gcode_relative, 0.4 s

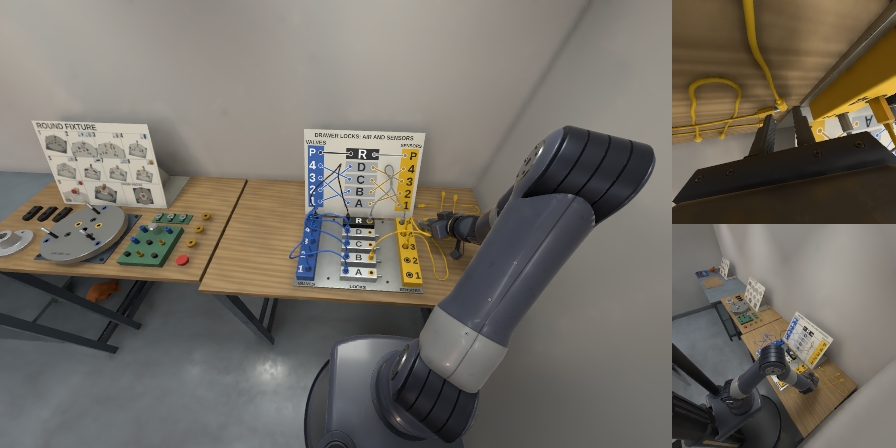R 547 -129 36, 65 33 -68, -46 89 0, 27. Base. Camera 17 157 662, 63 4 -78, 6 -100 0

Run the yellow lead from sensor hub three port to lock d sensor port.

G91 G1 X5.7 Y2.4 Z-16.3
